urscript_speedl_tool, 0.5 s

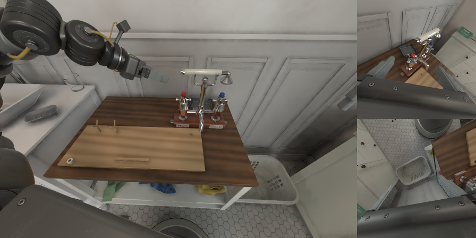R 462 186 226, 0 100 0, -96 0 28, 110. L -79 196 434, 71 54 45, 56 -6 -82, 110. Base. Head 16 44. Camera 515, 0 70 72, 100 0 0

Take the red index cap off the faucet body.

speedl(in_tool([0.000, 0.000, 0.002, 0.00, 0.00, 0.00]), a=5) # right
rq_move(0) # right
speedl(in_tool([-0.001, -0.002, -0.003, 0.01, 0.02, 0.07]), a=5) # left
rq_move(0) # left
set_base([0.000, 0.000, 0.000])
set_head([0.00, 0.00])
